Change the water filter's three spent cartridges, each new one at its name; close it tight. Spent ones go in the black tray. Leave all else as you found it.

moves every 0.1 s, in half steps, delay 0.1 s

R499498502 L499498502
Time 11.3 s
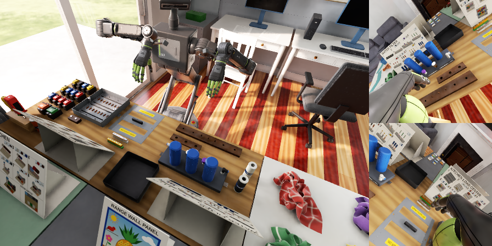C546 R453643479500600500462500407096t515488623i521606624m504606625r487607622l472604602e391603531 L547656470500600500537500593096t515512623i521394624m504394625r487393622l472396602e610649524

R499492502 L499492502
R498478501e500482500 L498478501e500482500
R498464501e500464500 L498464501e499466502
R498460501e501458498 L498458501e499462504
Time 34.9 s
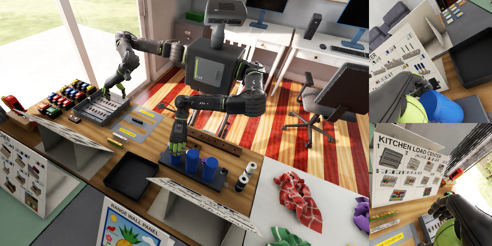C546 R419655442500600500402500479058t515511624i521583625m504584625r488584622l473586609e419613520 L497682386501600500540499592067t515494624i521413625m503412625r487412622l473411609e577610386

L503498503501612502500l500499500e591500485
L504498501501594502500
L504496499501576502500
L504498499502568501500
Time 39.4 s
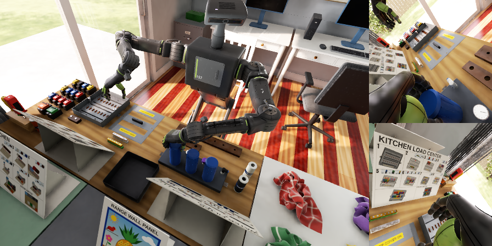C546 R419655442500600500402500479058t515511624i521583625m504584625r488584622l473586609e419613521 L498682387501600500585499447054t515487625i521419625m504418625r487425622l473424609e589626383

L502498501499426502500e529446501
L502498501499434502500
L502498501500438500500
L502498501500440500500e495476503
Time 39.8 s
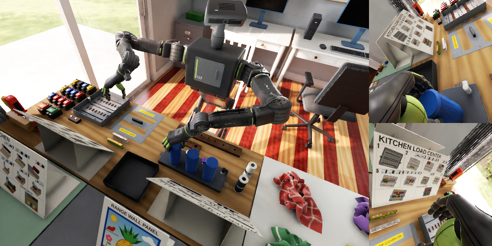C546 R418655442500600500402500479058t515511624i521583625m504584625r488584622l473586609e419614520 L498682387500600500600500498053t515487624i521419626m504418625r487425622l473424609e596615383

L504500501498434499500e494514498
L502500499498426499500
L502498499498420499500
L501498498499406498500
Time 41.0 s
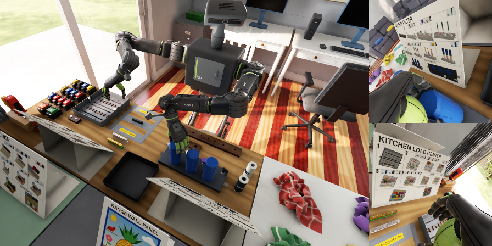C546 R418655442500600500402500479058t515511624i521583625m504584625r488584622l473586609e419613520 L497682386500600500440500580054t515488624i521420626m504420625r487425622l473424609e558617392

L507498498500388500500t501491499m501502500e443516537
L504498499500424500500i500505499e459498529
L502498499498470499500
Lt502491500
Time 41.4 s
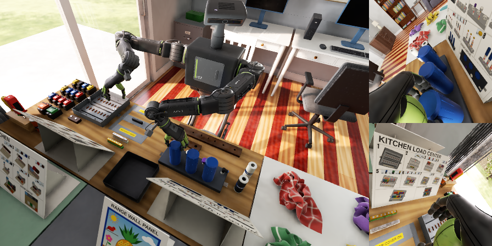C546 R418655442500600500402500479058t515511624i521583625m504584625r488584622l473586609e419613520 L498682385501600500403500526054t514488624i521420625m504419625r487425622l473424609e547619399

L504498499499500502500
Lt503489500
L502498501
Lt503490500i500504500m500502500
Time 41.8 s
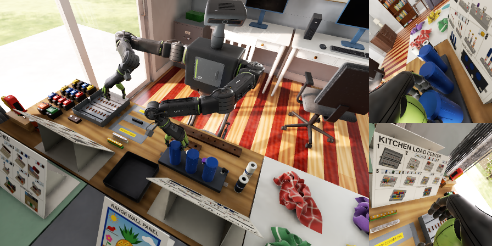C546 R419655442500600500402500479058t515511624i521583625m504584625r488584622l473586609e419613520 L498681385500600500403500525054t514488624i521420625m504419625r487425622l473424609e547619399

L502498501500502500500t501497500i500502500m500501500
Lt500501500i499500500m500499500r500499500l500499500
L502498499500504500500t500504500i500498500m500498500r500497500l500497500
L502498501500508500500t500505500i500496500m500495500r500495500l500495500
L501498502500544500500t500506500i500493500m500494500r500488500l500488500e516502488
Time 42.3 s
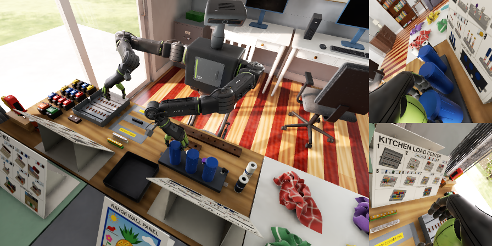C546 R419655442500600500402500479058t515511624i521583625m504584625r488584622l473586609e419613520 L498681385500600500404500527057t514490625i521419625m504418625r487424622l473423609e547619399

L501498502500588500500t501503500i500495500m500496500e539508471
L501498502500610500500
L501498502500616500500
L501496504500616500500
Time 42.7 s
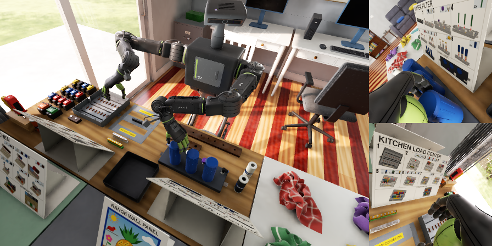C546 R418655442500600500402500479058t515511624i521583625m504584625r488584622l473586609e419613520 L497682385500600500433500574067t515494625i521413625m504413625r487413622l472411609e554619394

L503498505500616500500e579470467
L503498505502614501500
L503498505502614501500e594482473
L505498503501614502500
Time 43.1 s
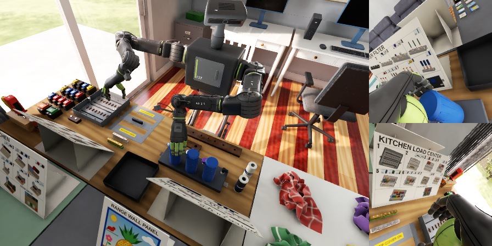C546 R419655442500600500402500479058t515511624i521583625m504584625r488584622l473586609e419614520 L497682386501600500514500599067t515494625i521413625m504413625r487412622l473411609e572613387

L505498503501612502500e591500485
L506498502499598502500
L504496501499582502500
L504498501502572501500e529496499
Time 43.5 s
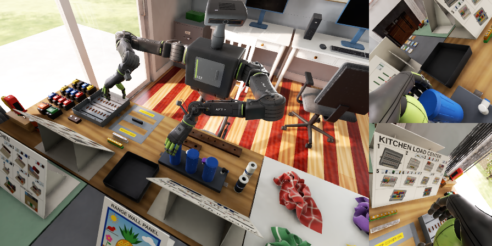C546 R419655442500600500402500479058t515511624i521583625m504584625r488584622l473586609e419613520 L498682387501600499587500550067t515494625i521413625m504413625r487412622l473411609e593612383

L502498499502568501500
L503496497501564502500
L503498497501560502500
L504498499500560500500
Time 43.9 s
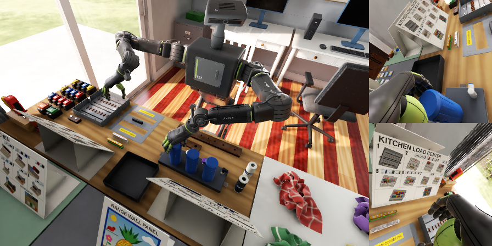C546 R418655442500600500402500479058t515511624i521583625m504584625r488584622l473586609e419613520 L498681387501600500600499507067t515494625i521413625m504413625r487412622l473411609e596612383

L504500499500568500500
L504498501500576500500
L504498501500580500500
L504498499500592500500
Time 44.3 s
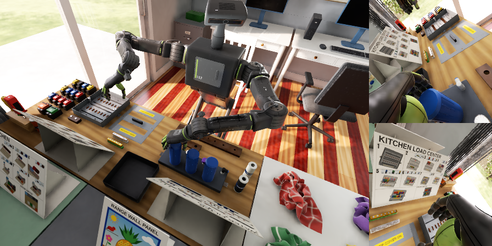C546 R419655442500600500402500479058t515511624i521583625m504584625r488584622l473586609e419613520 L498681387501600500591500458067t515494625i521413625m504413625r487412622l473411609e593623382

L504500499500606500500
L502500499499614502500e384508525
L502500499499618502500
L502496499498618499500
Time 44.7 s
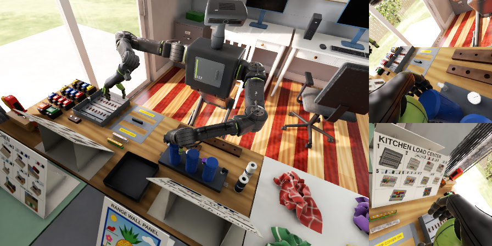C546 R418655442500600500402500479058t515511624i521583625m504584625r488584622l473586609e419613520 L499682386500600501537501407067t515494625i521413625m504413625r487412622l473411609e575629385

L502498501496616499500
L502496501498582499500
L504496499499534498500
L505498497497508497500
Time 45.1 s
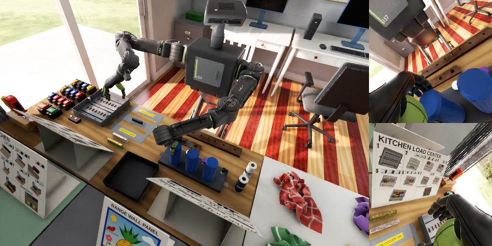C546 R418655442500600500402500479058t515511624i521583625m504584625r488584622l473586609e419613520 L498681386499600502460501408067t515494625i521413625m504413625r487412622l473411609e551628396

hold
L504498501
hold
hold
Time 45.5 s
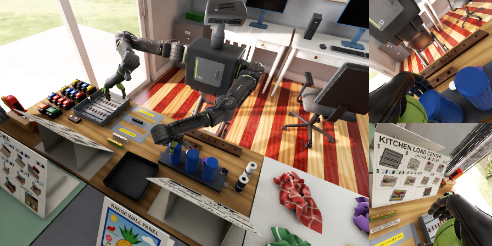C546 R419655442500600500402500479058t515511624i521583625m504584625r488584622l473586609e419613520 L498681386501600501457501410067t515494625i521413625m504413625r487412622l473411609e550627397

hold
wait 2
L504498499
hold
hold
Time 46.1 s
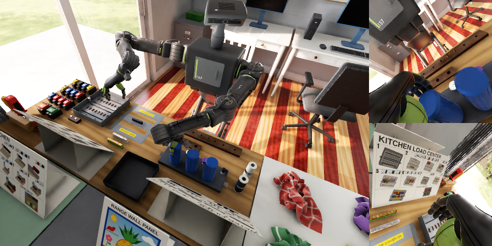C546 R418655442500600500402500479058t515511624i521583625m504584625r488584622l473586609e419613520 L498681385501600500457501410067t515494625i521413625m504413625r487412622l473411609e550627397

Lt500498500i500503500m500502500r500502500l500501500
Lt500495500i500505500m500505500r500505500l500504500
Li500505500
Lt500496500i500505500m500505500r500505500l500504500
Lt500496500i500505500m500502500r500505500l500504500
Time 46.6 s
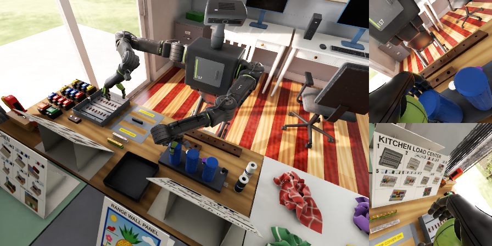C546 R418655442500600500402500479058t515511624i521583625m504584625r488584622l473586609e419613520 L499681385501600500457501410059t515491625i521417625m504416626r487416622l473414609e550627397

Lt500496500i501500500m499500500r500505500l500505500
L504498501t500499500i500501500m500501500r500505500l500505500
Lt501485498i500508499m500505499r500503500
Lt502471494i499517498m500510498
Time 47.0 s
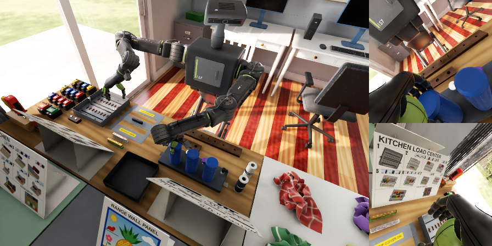C546 R418655442500600500402500479058t515511624i521583625m504584625r488584622l473586609e419613520 L499681385501600500457501410056t515489625i521418625m504417626r487422622l473420609e550627397

Lt503462490i499521496m500512497
L503498503499498502500
L505498505499464502500t503462489i499523496m501515497r500503500l500503500e533496476
L504498507499418502500
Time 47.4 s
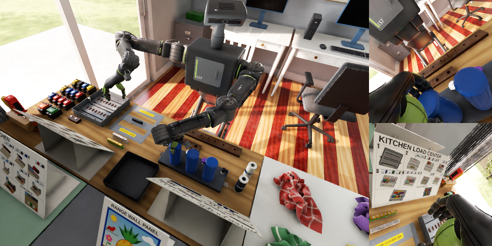C546 R418655442500600500402500479058t515511624i521583625m504584625r488584622l473586609e419613520 L499682385500600500461500408052t516485624i521420625m503418625r487423622l473421609e551627396

L504498507499390502500
L503498505499382502500t502462489e622508452
L503498505502382501500r501505499
L501498502501382502500e616484475
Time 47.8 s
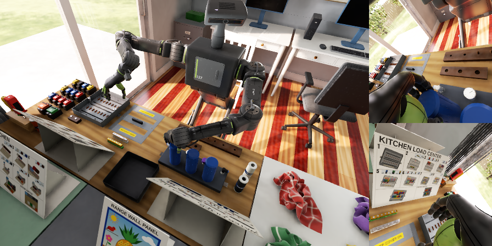C546 R419655442500600500402500479058t515511624i521583625m504584625r488584622l473586609e419613520 L499681387501600499549499413051t515486624i522420625m504418625r487425622l473424609e579628384

L499498502499392502500
L500496500499410502500e566458495
L500496500499420502500
L501498498499426502500
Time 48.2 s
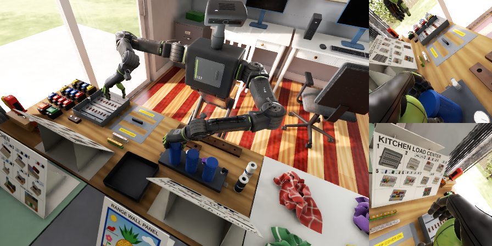C546 R418654442500600500402500479058t515511624i521583625m504584625r488584622l473586609e419614521 L498681387500600500592500460051t515485624i522420625m504418625r488426622l473424609e593623382

L502496499499434502500e511442505
L502496499499440502500
L502498499500442500500e493474504
L502498499501436498500e497522497
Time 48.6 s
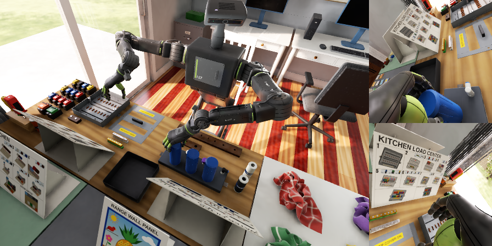C546 R418655442500600500402500479058t515511624i521583625m504584625r488584622l473586609e419613520 L498681387500600500600500508051t516485624i522420625m504418625r488426622l473424609e596611383

L502498499500426500500e491552494
L503498497498420499500
L503498497498408499500
L503498497500392500500
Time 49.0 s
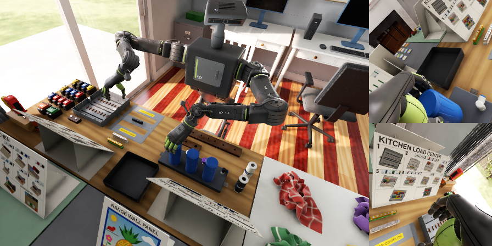C546 R418655442500600500402500479058t515511624i521583625m504584625r488584622l473586609e419613520 L497681387500600500580500559051t517485624i522420625m504418625r488426622l473424609e593617383

L503498495500382500500e401508515
L503498495501380498500
L505498495501380498500e392516532
L507498498501382498500e401492538
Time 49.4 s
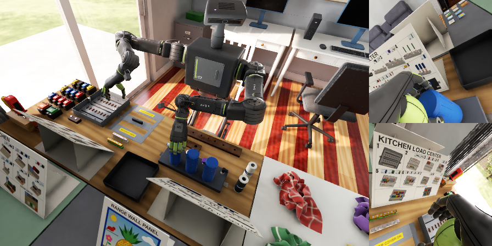C546 R418655442500600500402500479058t515511624i521583625m504584625r488584622l473586609e419613520 L497681386499600500506500600051t517486625i522420625m504419625r488427621l473424609e574619385

L507496498501384498500e405468545
L507494498501382498500t499462488i498523495m501514497r500504499e420480545
L509492498500382500500
L506494500502384501500e443520537
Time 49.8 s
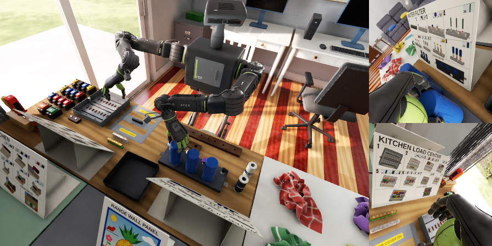C546 R418655442500600500402500479058t515511624i521583625m504584625r488584622l473586609e419613520 L497680385499600500425500567051t517486624i521420625m504419625r488427621l473424609e555616394

L502496501502418501500e457504530
L500494500500466500500
L502496501
hold
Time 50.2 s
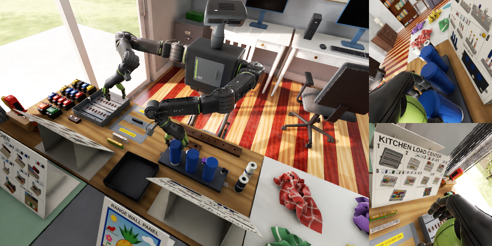C546 R418655442500600500402500479058t515511624i521583625m504584625r488584622l473586609e419613520 L498680385500600500403500524051t515486624i521421625m504419625r487427621l473424609e547619399

hold
L504482501e497482503
L504460501e497464505
L501432502e497442512
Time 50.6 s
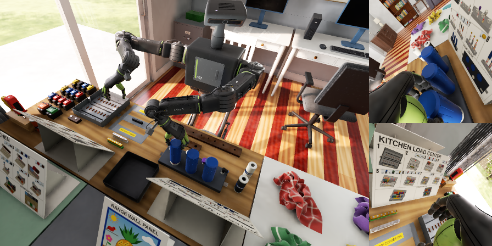C546 R418655442500600500402500479058t515511624i521583625m504584625r488584622l473586609e419613520 L498678385500600500403500525051t515486624i521421625m504419625r487427621l473424609e547617399

L501414502e497428518
R514492493500494500500 L503402503e497418526
R532486480500486500500 L503400503e497418534
R555486463500476500500 L504398501e495420542
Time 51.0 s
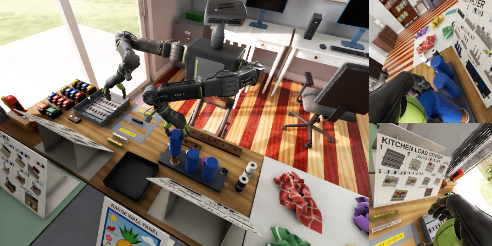C546 R420654441500600500403500475058t515511624i521583625m504584625r488584622l473586609e419613520 L498659386500600500403500525051t515486624i521421625m504419625r487427621l473424609e547602402

R573494449500470500500 L506398500e495424548
R583502443500466500500 L523408492e509432537
R586506442498464499500 L542420480e532442519
R588508440498464499500 L564436469e553452495
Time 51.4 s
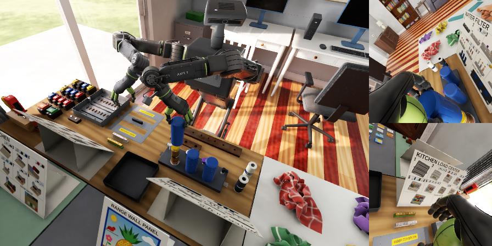C546 R436654430500600500411500454058t515511624i521583625m504584625r488584622l473586609e419610509 L501639384500600500403500524051t515486624i521421625m504419625r487427621l473424609e548585411

R588508440500466500500 L578454463e567462480
R588510440500464500500 L585468458e574468478
R586514442498464499500 L588476457e574474478
R583516443498464499500 L588478457e575478481
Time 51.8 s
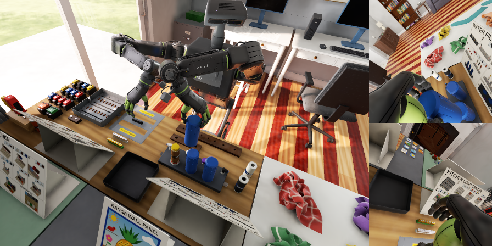C546 R455656417500600500427500431058t515511624i521583625m504584625r488584622l473586609e422607493 L517630375500600500403500524051t515486624i521421625m504419625r487427621l473424609e562575408

R583514443500464500500 L587480459e575484483
R585516444501466498500 L585480460e572488486
R586518442499466498500 L581480461e565490490
R586520442498464499500 L566480468e551494495
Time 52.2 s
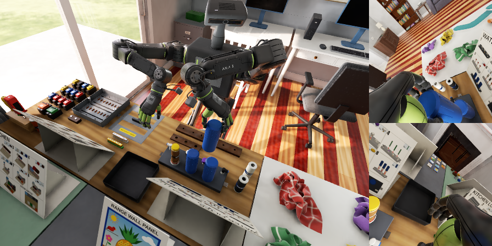C546 R473660404500600501448501415058t515511624i521583625m504584625r488584622l473586609e427607478 L536626366500600500403500525051t515486624i521421625m504419625r487427621l473424609e579571404

R583522443498464499500 L547482477
R578524446498466499500 L525488490498500499500
R573526449498466499500 L509494498
R560528462498472499500
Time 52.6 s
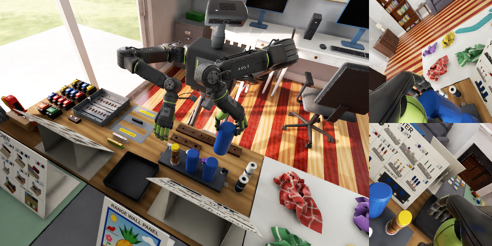C546 R491666392500600500473500404058t515511624i521583625m504584625r488584622l473586609e436610464 L545623362500600500403500525051t515486624i521421625m504419625r487427621l473424609e587570404

R542526474498480499500
R523518485498488499500
hold
L501496504
